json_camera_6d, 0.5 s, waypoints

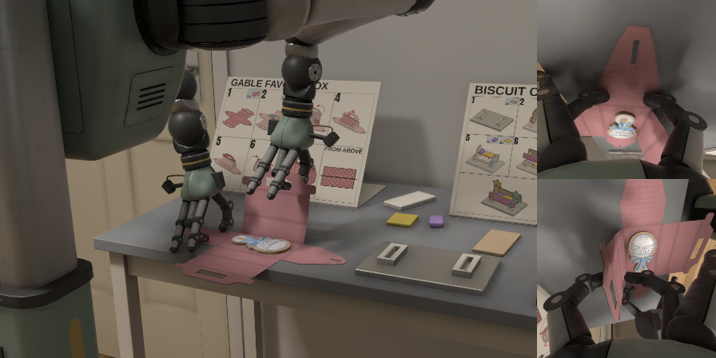R 38 22 1369, -10 97 21, -53 12 -84, 21, tips 0 -34 130, 23 102 130, 0 5 129, -23 101 131. L -109 117 1431, 22 96 16, 52 -25 81, 44, tips 0 32 129, 23 -102 129, 0 -30 130, -23 -103 129. Base. Camera 1261, -4 -96 -27
{"right": {"position": [0.038, 0.022, 1.369], "rotation": [0.839, 0.197, -0.506, -0.533, 0.120, -0.837], "gripper": 0.021, "thumb": [0.000, -0.034, 0.130], "index": [0.023, 0.102, 0.130], "middle": [0.000, 0.005, 0.129], "ring": [-0.023, 0.101, 0.131]}, "left": {"position": [-0.109, 0.117, 1.431], "rotation": [-0.822, 0.099, 0.560, 0.523, -0.253, 0.814], "gripper": 0.044, "thumb": [0.000, 0.032, 0.129], "index": [0.023, -0.102, 0.129], "middle": [0.000, -0.030, 0.130], "ring": [-0.023, -0.103, 0.129]}, "base": [0.000, 0.000, 0.000]}

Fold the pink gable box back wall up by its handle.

{"right": {"position": [0.039, 0.022, 1.369], "rotation": [0.840, 0.198, -0.505, -0.532, 0.118, -0.838], "gripper": 0.000, "thumb": [0.000, -0.019, 0.125], "index": [0.023, 0.089, 0.139], "middle": [0.000, -0.010, 0.124], "ring": [-0.023, 0.089, 0.139]}, "left": {"position": [-0.110, 0.124, 1.432], "rotation": [-0.823, 0.099, 0.559, 0.522, -0.256, 0.814], "gripper": 0.047, "thumb": [0.000, 0.032, 0.131], "index": [0.023, -0.106, 0.124], "middle": [0.000, -0.032, 0.133], "ring": [-0.023, -0.102, 0.129]}, "base": [0.000, 0.000, 0.000]}
